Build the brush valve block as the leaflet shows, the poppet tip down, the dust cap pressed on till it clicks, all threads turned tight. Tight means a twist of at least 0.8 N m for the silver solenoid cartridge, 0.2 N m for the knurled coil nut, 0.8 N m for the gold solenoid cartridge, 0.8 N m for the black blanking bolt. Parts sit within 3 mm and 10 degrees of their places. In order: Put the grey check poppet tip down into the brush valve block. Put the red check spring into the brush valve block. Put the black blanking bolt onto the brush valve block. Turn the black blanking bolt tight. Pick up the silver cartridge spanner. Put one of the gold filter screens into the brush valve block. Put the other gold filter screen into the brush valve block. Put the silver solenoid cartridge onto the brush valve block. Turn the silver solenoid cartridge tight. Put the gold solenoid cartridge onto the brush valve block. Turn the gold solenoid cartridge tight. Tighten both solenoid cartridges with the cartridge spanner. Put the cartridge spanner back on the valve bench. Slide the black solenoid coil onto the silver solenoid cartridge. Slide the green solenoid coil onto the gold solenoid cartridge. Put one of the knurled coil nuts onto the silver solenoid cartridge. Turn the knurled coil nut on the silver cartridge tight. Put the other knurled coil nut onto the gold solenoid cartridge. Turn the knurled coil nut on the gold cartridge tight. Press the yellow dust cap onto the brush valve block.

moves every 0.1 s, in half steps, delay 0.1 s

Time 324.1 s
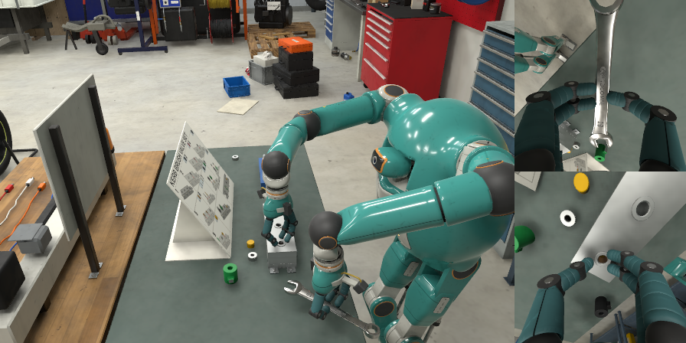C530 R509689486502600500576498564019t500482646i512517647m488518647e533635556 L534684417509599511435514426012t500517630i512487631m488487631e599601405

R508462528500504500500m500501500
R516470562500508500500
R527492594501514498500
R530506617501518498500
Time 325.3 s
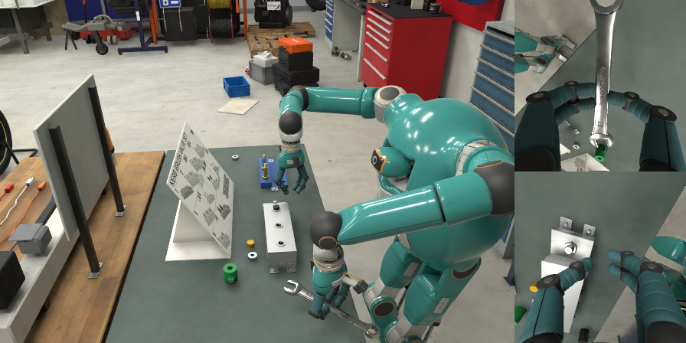C530 R521687551500600499593500537020t500481646i512518647m488518647e533636621 L534684417509599511435514426012t500517630i512487631m488488631e599601405

R496510631503520499500
R494510632500518500500
R492510630500518500500
R487510628502518501500
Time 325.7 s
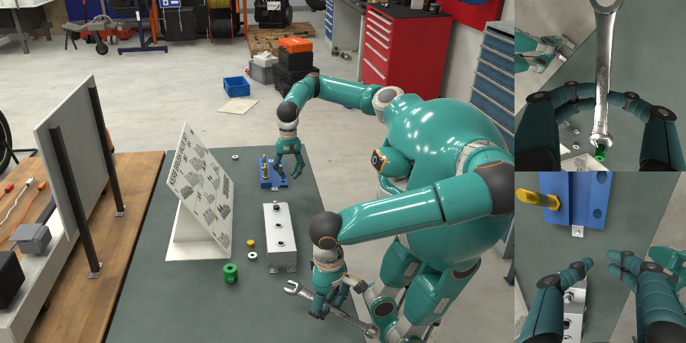C530 R520690583501600499598500521020t500481646i512518647m488518647e554630650 L534684417509599511435514426012t500517630i512487631m488488631e599601405

R480512628502518501500
R478512621500518500500
R481512607500516500500
R484510583502512501500
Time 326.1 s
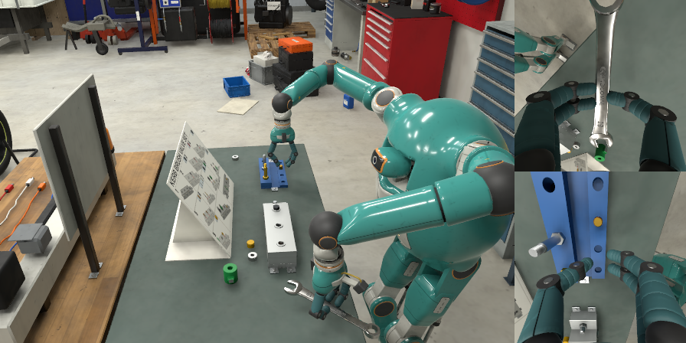C530 R516692607501600499600500509020t500481646i512518647m488518647e567624659 L534684417509599511435514426012t500517630i512487631m488488631e599601405

R486508556501508503500
R493506529
hold
hold
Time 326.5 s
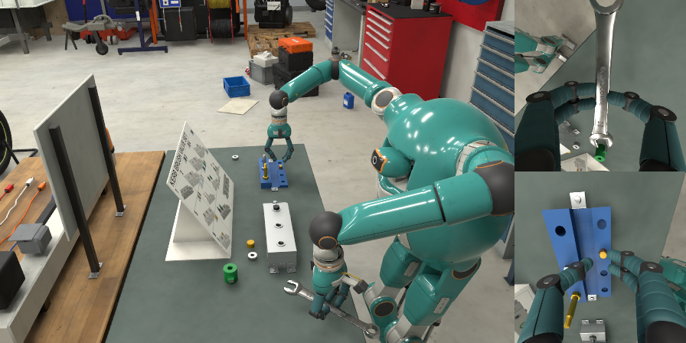C530 R514694617500600500600500504020t500481646i512518647m488518647e573620661 L534684417509599511435514426012t500517630i512487631m488488631e599601405

hold
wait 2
R501500498
hold
hold
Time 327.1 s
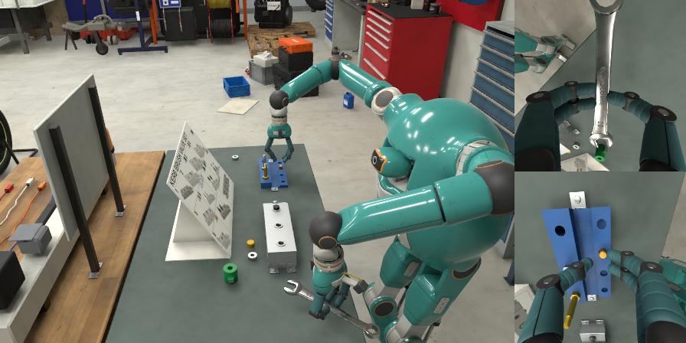C530 R514694617500600500600500504020t500481646i512518647m488518647e573620661 L534684417509599511435514426012t500517630i512487631m488488631e599601405

hold
R501516498501500498500
R501532496
R503538499
R500530500
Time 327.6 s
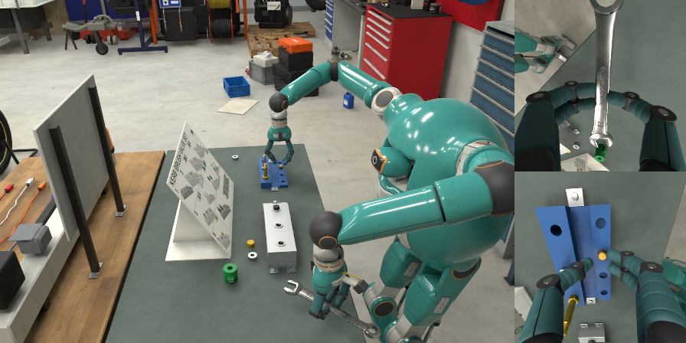C530 R514698616501600500600499504020t500481646i512518647m488518647e572622661 L534684417509599511435514426012t500517630i512487631m488488631e599601405

R500518500
hold
hold
hold
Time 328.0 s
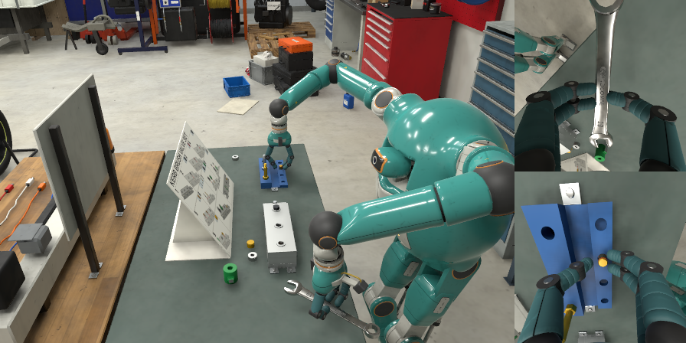C530 R514702616500600500600500504020t500481646i512518647m488518647e571624661 L534684417509599511435514426012t500517630i512487631m488488631e599601405

hold
hold
R499500502
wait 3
Rt500505500i500495500m500495500
hold
Rt500505500i500495500m500495500
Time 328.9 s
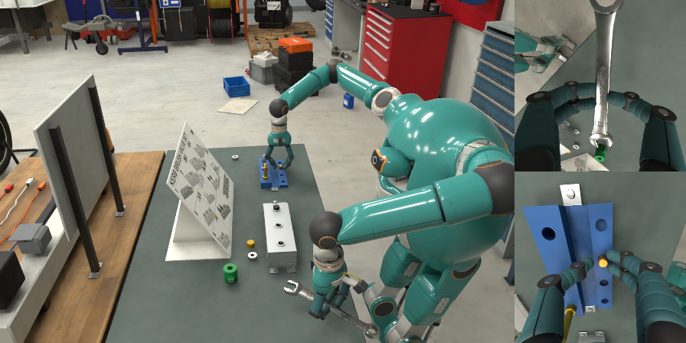C530 R514702617500600500600500504014t500484646i512514647m488515647e571624661 L534684417509599511435514426012t500517630i512487631m488488631e599601405

Rt500505500i500495500m500494500
Rt500505500i500495500m500495500
Rt500505500i500495500m500494500
Rt500501499i500499499m500498499
